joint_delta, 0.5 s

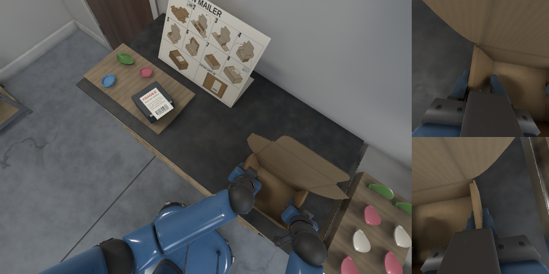R joints -12 -5 90 -7 -53 13, 511 -144 24, 54 2 -84, 3 -100 0, 13. L joints -28 -2 90 -17 -58 34, 503 58 38, 55 0 -83, 2 -100 1, 49. Torso joints 845. Base. Camera 308 146 726, 28 16 -95, 61 -79 5

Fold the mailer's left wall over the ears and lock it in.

R500497490498525506491 L496505484485502509490 B500500500
